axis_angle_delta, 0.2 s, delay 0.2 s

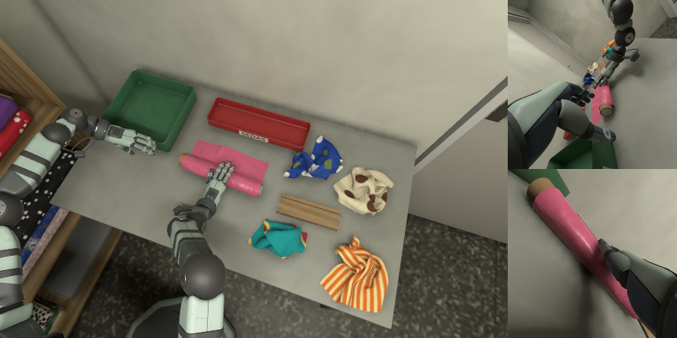R 638 -7 -7, 48 -3 -88, 88 -4 48, 24, tips 46 88 61, 22 121 81, 3 129 86, -14 122 82. L 622 241 117, 7 -34 -94, -17 92 -34, 70, tips 12 2 104, 18 -81 106, 3 -81 105, -11 -81 102. Base. Camera 332 -249 957, 39 15 -91, 34 -94 -1

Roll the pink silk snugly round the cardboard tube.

right position: 2.7 -0.2 -0.3; rotation: -0.54 0.84 0.02 0.5; gripper: 2.5; thumb: 0.0 -0.1 0.3; index: 0.1 0.0 0.0; middle: 0.0 0.0 0.0; ring: 0.0 -0.1 0.1
left position: 0.1 0.0 0.0; gripper: 6.9; thumb: 0.0 0.0 0.0; index: 0.0 0.0 0.0; middle: 0.0 0.0 0.0; ring: 0.0 0.0 0.0
base: 0.0 0.0 0.0
